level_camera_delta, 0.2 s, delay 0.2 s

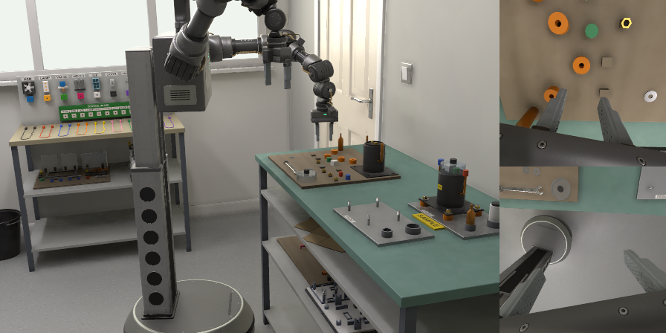R 85 273 1942, 0 100 0, 49 0 -87, 110. L 299 574 2393, 0 100 0, -100 0 -3, 44. Base. Camera 666, -1 28 96, 100 3 0

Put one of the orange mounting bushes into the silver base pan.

R501501499500500500500 L548525514500479501500 B500500500
